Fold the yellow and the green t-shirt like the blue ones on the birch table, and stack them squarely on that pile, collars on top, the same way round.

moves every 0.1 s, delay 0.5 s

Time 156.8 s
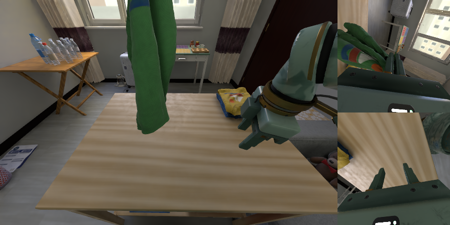C541 R552565297500599515467514407051e620531275 L482472334499549587499413549004e424485275 E500541

L511501538503501500500
L511501538504501500500
L511502539505500500500
L512503539505500500500
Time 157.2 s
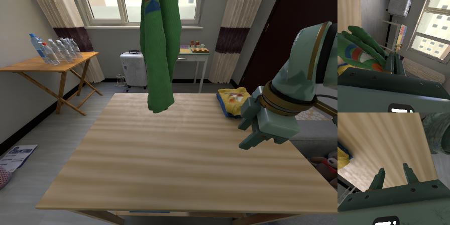C541 R552564297500599515467514407051e620531275 L486472351498547588499412547004e434491283 E500541

L512509536505500500500
L511516530505501500500
L506527512502501500500
L502537493497500499500
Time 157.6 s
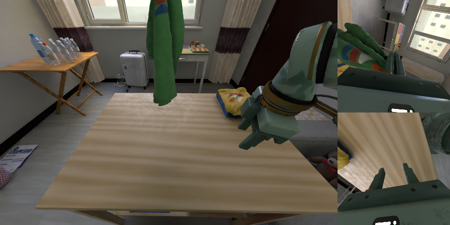C541 R552565297500599515467514407051e620531275 L490473365499544590500410544004e442493285 E500541

L500542481494500499500
L500542477493500500500e472515509
L500542474491500500500e474511505
L500541471490500500500
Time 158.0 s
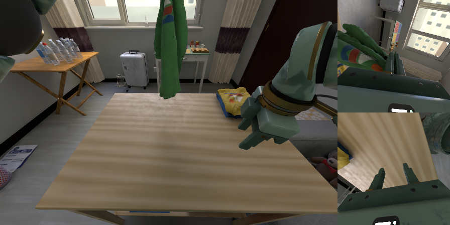C541 R552565297500599515467514407051e619531275 L495479380499539592500408539004e453497287 E500541

L500539468490500500500
L500538466490500500500
L500538465490500500500
L500537464490500500500
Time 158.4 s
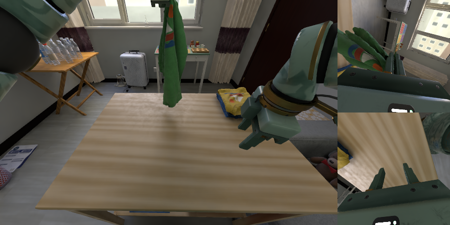C541 R552564296499599515467514407051e620531275 L495496372499545589500411545004e442505292 E500541

L500535463490499500500
L500534462491499500500
L500534463491500500500
L500535463490500500500
